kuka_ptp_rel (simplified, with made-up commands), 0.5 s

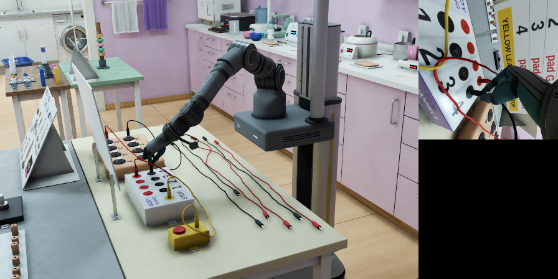R joints -39 55 -9 70 -55 40 54, 611 218 861, 14 -49 -86, 98 19 5, 0, tips 9 30 105, 14 43 105, 5 37 56. Torso joints 521. Base. Camera 937 1651 1456, -33 -88 -34, -93 36 -4

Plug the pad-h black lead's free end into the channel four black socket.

PTP_REL {A1 0.12, A2 -0.53, A3 0.14, A4 0.07, A5 0.20, A6 0.24, A7 -0.52}
GRIP(0.5)
SET_thumb({thumb_x -0.3, thumb_y -1.0, thumb_z 0.6})
SET_index({index_x 0.1, index_y 0.9, index_z 0.7})
SET_middle({middle_x 0.0, middle_y 1.3, middle_z -1.2})
